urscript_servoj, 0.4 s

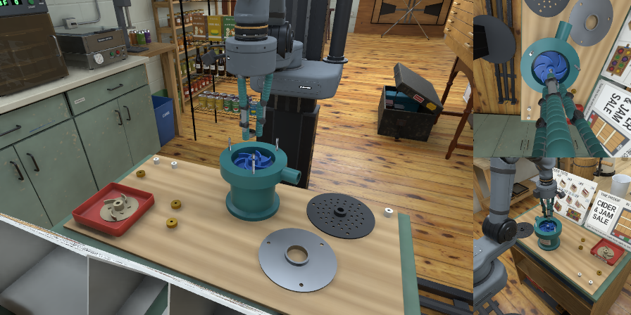R joints -3 -6 14 113 -17 61 -149, 523 51 1043, 0 0 -100, 63 78 -1, 24. Torso joints 807. Base. Camera 1078 255 1334, -78 -34 -52, -38 92 -2
servoj([-0.0463, -0.0981, 0.2502, 1.9809, -0.2932, 1.0707, -2.6061])
rq_move(207)
set_torso([0.807])
set_base([0.000, 0.000, 0.0000])

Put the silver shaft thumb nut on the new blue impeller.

servoj([-0.0130, -0.1671, 0.2598, 1.9937, -0.2765, 1.0388, -2.8460])
rq_move(226)
